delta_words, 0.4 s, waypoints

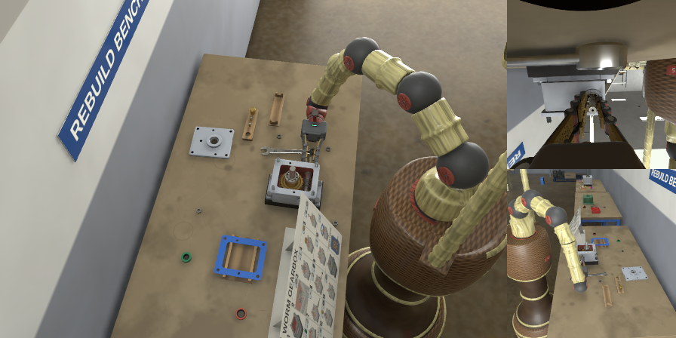R 148 1383 886, -18 0 -98, 98 0 -18, 20. Base. Camera 1465, -3 85 53, 100 4 0

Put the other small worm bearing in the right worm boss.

R right 10 away 58 tipaway 1 open 34 B500501502
